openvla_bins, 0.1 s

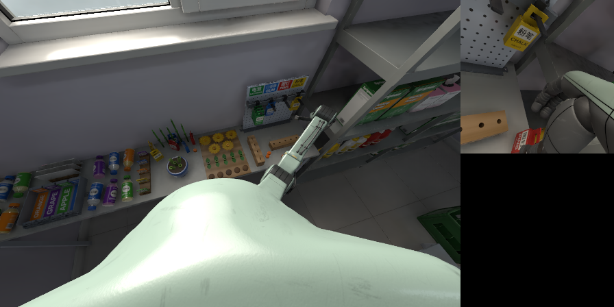R 452 -130 886, 10 55 83, 47 -76 45, 58, tips 20 18 148, 31 95 149, 8 95 150, -14 49 80. Base. Camera 1679, 0 -50 -87

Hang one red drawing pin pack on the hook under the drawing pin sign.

138 131 133 128 125 122 129 128 128 128 128 128 128 128 128 128 128 128 128 128 128 128
